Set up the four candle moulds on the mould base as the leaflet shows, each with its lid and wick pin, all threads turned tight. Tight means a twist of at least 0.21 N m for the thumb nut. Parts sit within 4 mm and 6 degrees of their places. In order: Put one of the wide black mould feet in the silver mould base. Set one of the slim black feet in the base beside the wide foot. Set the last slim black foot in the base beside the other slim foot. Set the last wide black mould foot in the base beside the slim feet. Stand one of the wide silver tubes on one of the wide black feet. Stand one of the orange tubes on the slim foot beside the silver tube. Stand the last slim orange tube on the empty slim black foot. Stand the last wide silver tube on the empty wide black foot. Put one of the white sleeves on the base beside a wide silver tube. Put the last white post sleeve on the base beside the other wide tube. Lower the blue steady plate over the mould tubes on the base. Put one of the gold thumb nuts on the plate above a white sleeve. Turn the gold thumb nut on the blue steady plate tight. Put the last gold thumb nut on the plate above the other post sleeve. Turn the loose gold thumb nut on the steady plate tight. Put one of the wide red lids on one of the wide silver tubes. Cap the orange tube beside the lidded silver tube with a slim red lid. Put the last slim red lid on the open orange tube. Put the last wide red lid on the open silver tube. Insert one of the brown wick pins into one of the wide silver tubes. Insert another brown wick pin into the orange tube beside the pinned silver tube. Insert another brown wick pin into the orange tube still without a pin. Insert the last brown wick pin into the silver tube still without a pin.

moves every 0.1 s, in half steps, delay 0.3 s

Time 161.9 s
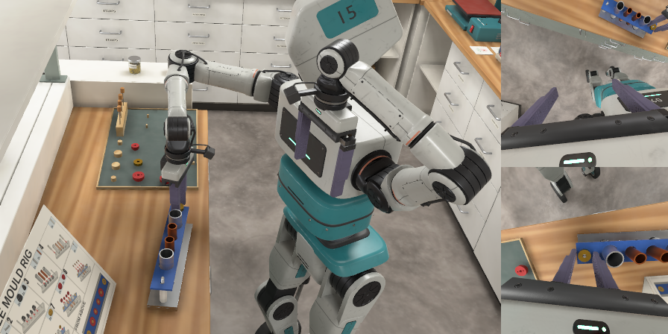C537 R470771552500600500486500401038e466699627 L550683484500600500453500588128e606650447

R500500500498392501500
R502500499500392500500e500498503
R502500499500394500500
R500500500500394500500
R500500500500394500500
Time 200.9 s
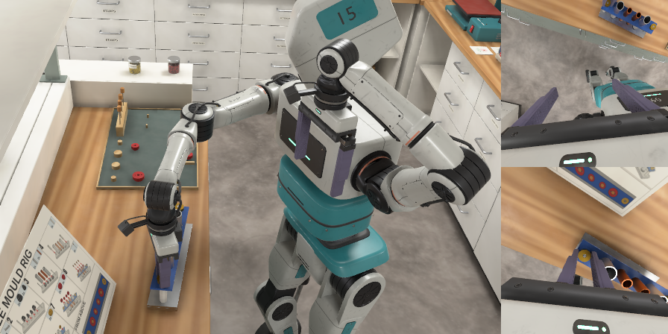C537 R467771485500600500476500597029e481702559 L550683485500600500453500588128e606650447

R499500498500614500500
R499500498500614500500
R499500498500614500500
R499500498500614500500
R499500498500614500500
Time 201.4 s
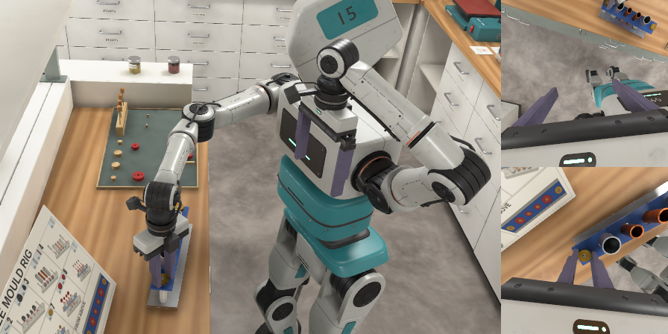C537 R467771485500600500574500567029e482702558 L550683485500600500453500588128e606650447

R499500498498614501500
R499500498498614501500
R499500498500614500500
R499500498500614500500
R500500500498614501500
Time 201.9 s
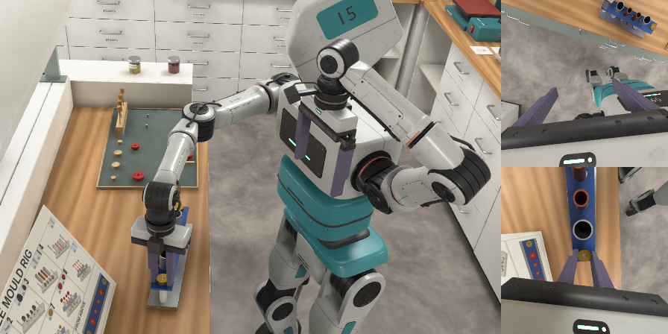C537 R467771485500600500594500466029e482702558 L550683485500600500453500588128e606650447

R500500500498614501500
R500500500500614500500
R500500500500614500500
R500500500500614500500
R500500500500614500500
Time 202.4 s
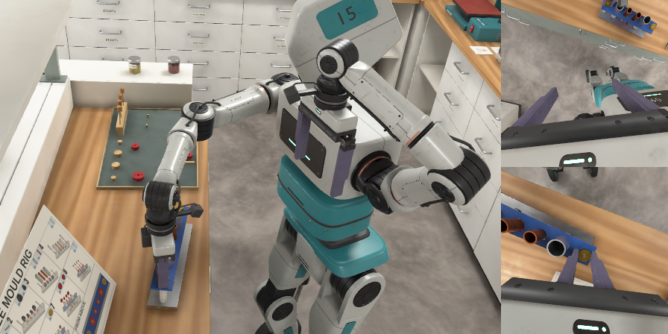C537 R467771485500600500514500401029e482701559 L550683485500600500453500588128e606650447

R500500500500614500500
R500500500500612500500
R500500500500600500500
R500500500500580500500
R500500500500546500500
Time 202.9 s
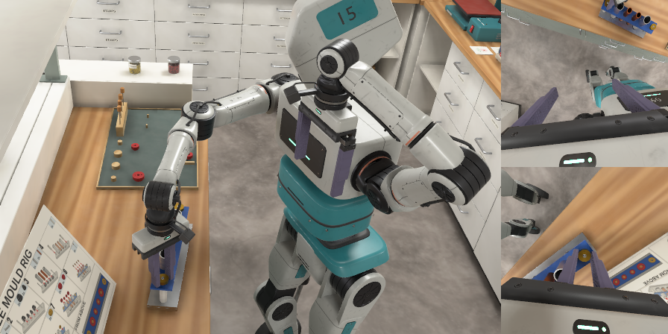C537 R467771485500600500414500450029e482701559 L550683485500600500453500588128e606650447

R500500500500516500500
hold
hold
R500500500500500500510
hold
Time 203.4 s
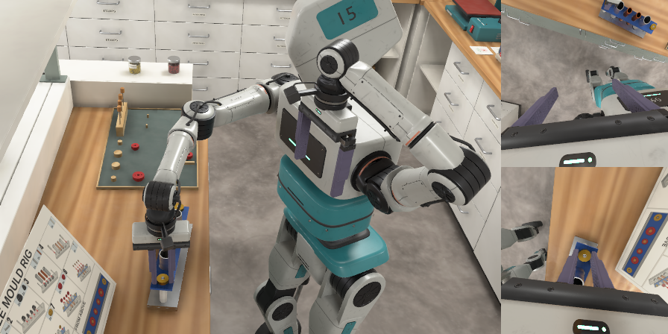C537 R467771485500600500401500486029e482701559 L550683484500600500453500588128e606650447

hold
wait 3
R500500500500476500500
R499500498500432500500
R499500498500404500500
R500500500500394500500
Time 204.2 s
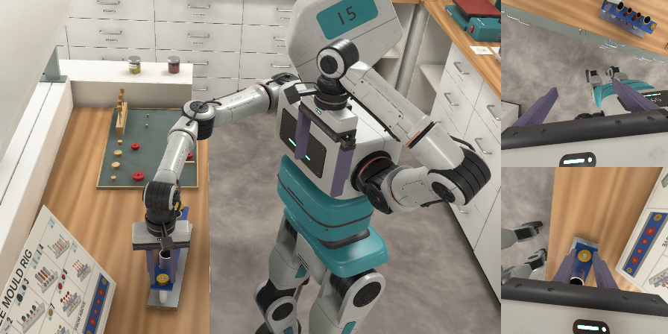C537 R467771485500600500401500486039e482701559 L550683484500600500453500588128e606650447

R500500500500392500500
R500500500500394500500
R499500498500394500500
R499502498500394500500
R502502499500394500500
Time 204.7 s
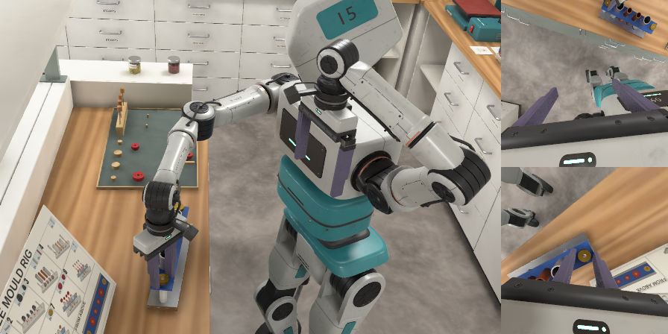C537 R467771485500600500445500417039e482701559 L550683484500600500453500588128e606650447

R502500499500392500500
R500500500500392500500
R500500500500394500500
R502500499500394500500
R502500499500394500500
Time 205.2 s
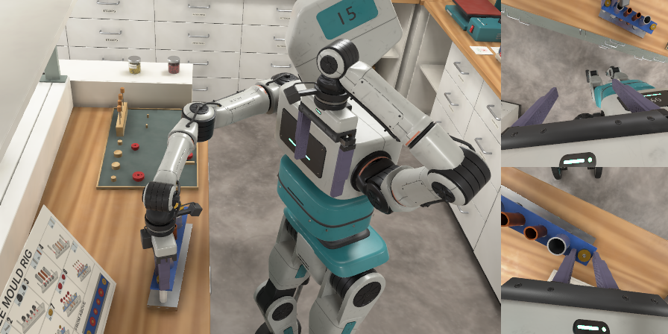C537 R467771485500600500541500409039e482702558 L550683484500600500453500588128e606650447

R502500499500394500500
R500500500500394500500
R500500500500394500500
R501500502500394500500
R501500502500392500500
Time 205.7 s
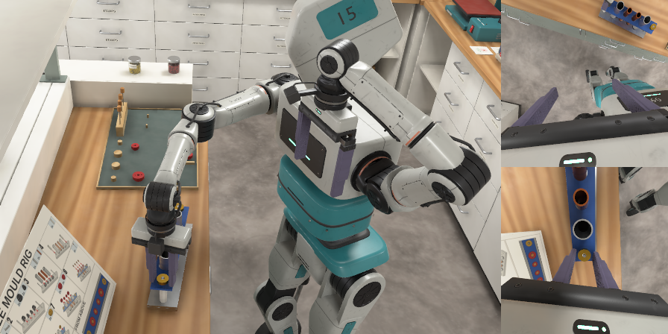C537 R467771485500600500599500487039e482702558 L550683484500600500453500588128e606650447

R500500500500392500500
R500500500502394499500
R500500500502394499500
R500500500500402500500
R500500500500420500500
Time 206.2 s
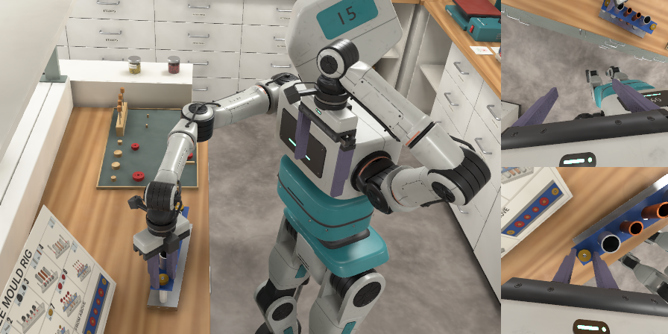C537 R467771485500600500563501578039e481702559 L550683484500600500453500588128e606650447

R498500501500446500480
R500500500500476500500
hold
hold
hold
